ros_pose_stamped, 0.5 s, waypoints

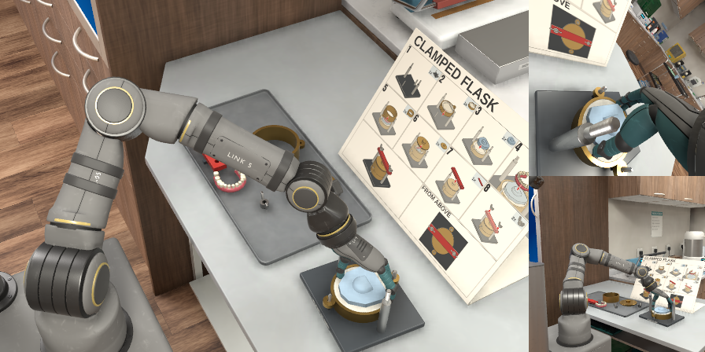R 500 -143 49, -2 -2 -100, 53 -85 1, 76, tips 13 -3 104, 18 86 105, 3 85 105. Base. Camera 27 -698 1038, 32 62 -72, 89 -46 0
pose: {position: {x: 0.4999, y: -0.1426, z: 0.0491}, orientation: {x: 0.962, y: 0.273, z: -0.011, w: 0.006}}
gripper: {position: 0.0757}
thumb: {thumb_x: 0.0127, thumb_y: -0.0031, thumb_z: 0.1041}
index: {index_x: 0.0181, index_y: 0.0858, index_z: 0.1050}
middle: {middle_x: 0.0033, middle_y: 0.0847, middle_z: 0.1047}
base: {forward: 0.0000, left: 0.0000, turn_left: 0.000}

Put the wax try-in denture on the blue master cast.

pose: {position: {x: 0.4955, y: -0.1245, z: 0.1517}, orientation: {x: 0.922, y: 0.388, z: -0.011, w: 0.002}}
gripper: {position: 0.0806}
thumb: {thumb_x: 0.0127, thumb_y: -0.0097, thumb_z: 0.1041}
index: {index_x: 0.0181, index_y: 0.0878, index_z: 0.1049}
middle: {middle_x: 0.0032, middle_y: 0.0875, middle_z: 0.1057}
